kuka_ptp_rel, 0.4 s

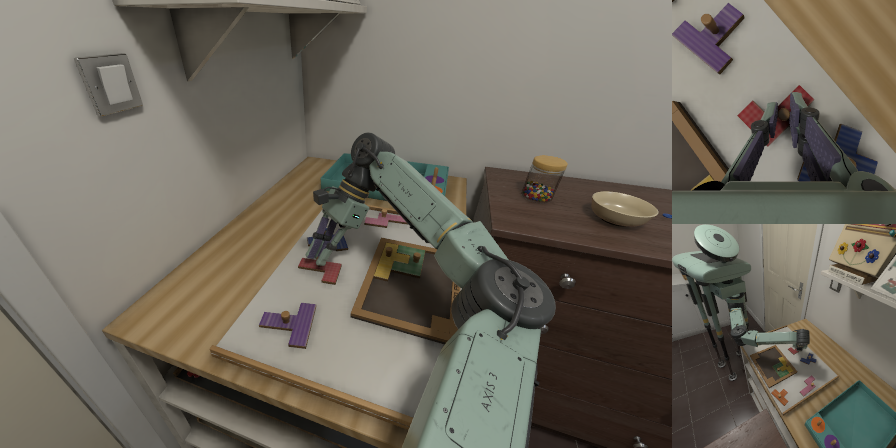R joints 37 92 -76 70 -60 103 -84, 772 75 848, -31 43 -85, 82 57 0, 15. Torso joints 532. Base. Camera 245 6 1281, 83 5 -55, 6 -100 0

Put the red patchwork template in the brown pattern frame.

PTP_REL {A1 -0.06, A2 0.24, A3 0.15, A4 -0.13, A5 0.17, A6 0.19, A7 0.10}
GRIP(0.0)
